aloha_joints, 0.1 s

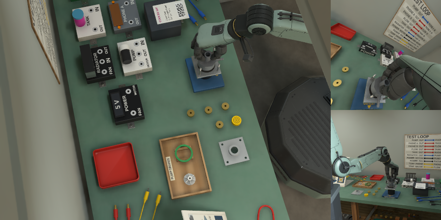R joints 41 9 92 -3 -64 5, 517 -359 142, 0 0 -100, 71 -70 0, 13, tips 20 40 148, 31 72 149, 8 71 149, -14 51 68. Torso joints 825. Base. Camera 1051 163 1591, -20 -29 -94, -83 56 1
[0.707, 0.154, 1.609, -0.048, -1.118, 0.081, 0.11, 0.020, 0.040, 0.148, 0.031, 0.072, 0.149, 0.008, 0.071, 0.149, -0.014, 0.051, 0.068, 0.825, 0.000, 0.000, 0.000]

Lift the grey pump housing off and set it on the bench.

[0.707, 0.156, 1.635, -0.047, -1.147, 0.079, 0.00, 0.021, 0.051, 0.144, 0.030, 0.066, 0.148, 0.007, 0.065, 0.147, -0.014, 0.051, 0.068, 0.825, 0.000, 0.000, 0.000]
